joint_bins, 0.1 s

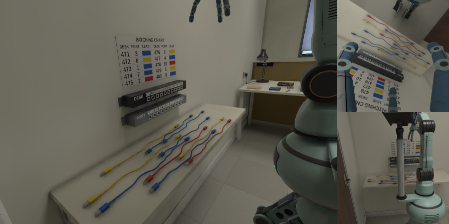R joints -2 -7 77 0 103 -88, 346 10 533, 0 0 -100, 0 100 0, 142, tips 0 -82 147, 71 41 147, -71 41 147. Torso joints 273. Base. Camera 47 722 413, 57 -75 -33, -81 -59 -6

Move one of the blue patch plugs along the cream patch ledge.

128 128 128 128 128 128 255 128 128 128 128 128 128 128 128 128 128 129 126 128
